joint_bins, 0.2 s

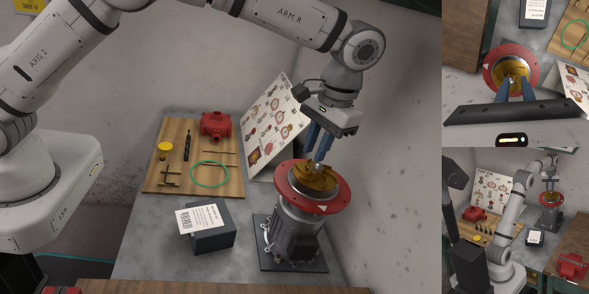R joints -4 40 66 0 74 154, 712 51 315, 0 0 -100, -51 86 0, 23. Torso joints 476. Base. Camera 507 -429 637, 1 82 -58, 99 7 11

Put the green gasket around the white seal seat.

124 104 163 130 117 123 45 128 128 128 128
